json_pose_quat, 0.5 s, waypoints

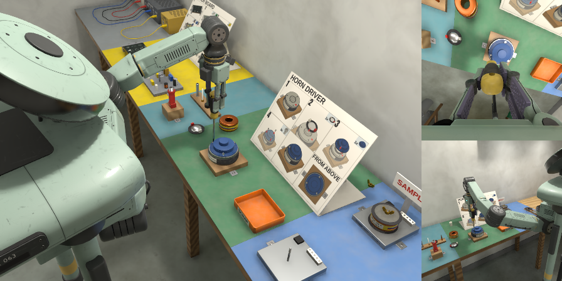R 702 216 235, 0 0 -100, 6 -100 0, 31. Base. Camera -5 -594 924, 51 60 -62, 76 -65 0
{"arm": {"position": [0.702, 0.216, 0.235], "rotation": [0.001, 0.999, 0.032, -0.001], "gripper": 0.031}, "base": [0.000, 0.000, 0.000]}

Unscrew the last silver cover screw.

{"arm": {"position": [0.700, 0.218, 0.236], "rotation": [0.000, 0.846, -0.533, -0.002], "gripper": 0.000}}
